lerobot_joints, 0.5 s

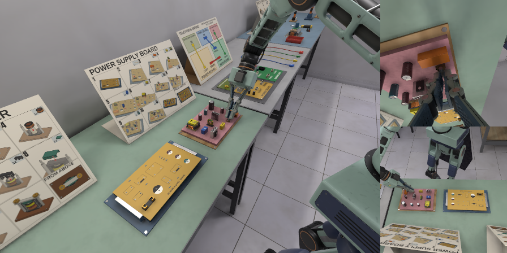R joints -4 60 -20 78 45 76 27, 535 62 44, -29 50 -82, -87 -50 0, 5. Torso joints 413. Base. Camera -6 490 528, 71 -32 -63, -43 -90 -3
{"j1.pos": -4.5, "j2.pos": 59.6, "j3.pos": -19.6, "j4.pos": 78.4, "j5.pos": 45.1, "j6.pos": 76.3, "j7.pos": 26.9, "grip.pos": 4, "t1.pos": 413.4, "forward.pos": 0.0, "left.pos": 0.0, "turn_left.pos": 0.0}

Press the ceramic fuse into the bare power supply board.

{"j1.pos": -9.0, "j2.pos": 52.2, "j3.pos": -21.1, "j4.pos": 84.8, "j5.pos": 45.2, "j6.pos": 76.7, "j7.pos": 29.0, "grip.pos": 0, "t1.pos": 411.7, "forward.pos": 0.1, "left.pos": -0.2, "turn_left.pos": 0.0}
